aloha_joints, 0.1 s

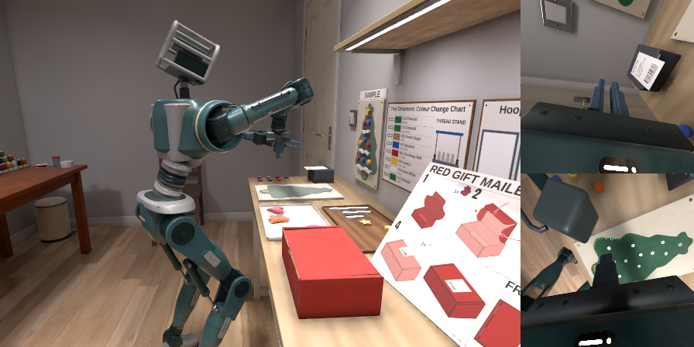R joints 116 25 -115 100 108 -65 20, 472 -60 171, 12 13 -98, 73 -68 0, 0. L joints 85 27 -100 89 -4 -31 6, 660 -8 203, 84 -51 -19, -16 9 -98, 12. Torso joints 359. Base. Camera -500 -1100 398, 62 75 -22, 77 -64 -1
[1.486, 0.464, -1.746, 1.551, -0.063, -0.544, 0.109, 0.11, 2.021, 0.442, -2.007, 1.742, 1.880, -1.126, 0.357, 0.00, 0.359, 0.000, 0.000, 0.000]

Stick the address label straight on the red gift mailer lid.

[1.476, 0.464, -1.740, 1.547, -0.068, -0.540, 0.114, 0.17, 2.020, 0.442, -2.007, 1.741, 1.880, -1.126, 0.357, 0.00, 0.359, 0.000, 0.000, 0.000]
